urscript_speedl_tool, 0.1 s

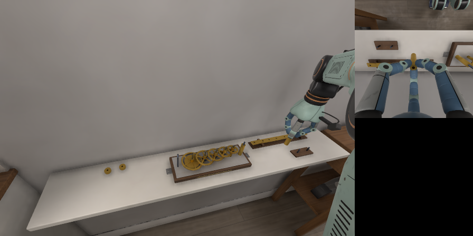R 442 422 424, 1 100 0, -96 0 29, 10, tips 0 -14 146, 11 6 146, -11 6 146. Base. Camera 557, 0 63 78, 100 0 0

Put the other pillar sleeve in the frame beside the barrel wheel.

speedl(in_tool([0.099, 0.202, -0.040, 0.00, 0.00, 0.00]), a=5)
rq_move(255)
set_thumb([0.000, 0.000, 0.000])
set_index([0.000, 0.000, 0.000])
set_middle([0.000, 0.000, 0.000])
set_base([0.000, 0.000, 0.00])
